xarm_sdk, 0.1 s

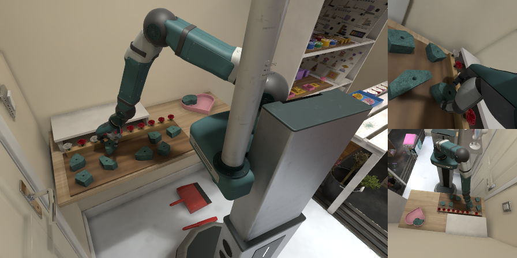R 467 438 67, 11 -8 -99, 55 83 0, 24, tips 16 18 124, 15 72 125, 6 43 70. Base. Camera -331 417 734, 70 -36 -61, -41 -91 6
arm.set_servo_cartesian([467.3, 438.0, 67.2, -180.0, 7.8, 146.6])
arm.set_gripper_position(217)
arm.move_thumb(15.7, 18.4, 124.4)
arm.move_index(15.0, 72.4, 125.2)
arm.move_middle(6.4, 43.5, 70.4)
base.move(0.0, 0.0, 0.0)

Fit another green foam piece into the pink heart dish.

arm.set_servo_cartesian([469.0, 436.2, 103.0, -180.2, 7.1, 145.6])
arm.set_gripper_position(191)
arm.move_thumb(15.8, 20.3, 124.2)
arm.move_index(15.3, 69.8, 124.5)
arm.move_middle(6.3, 43.5, 70.9)
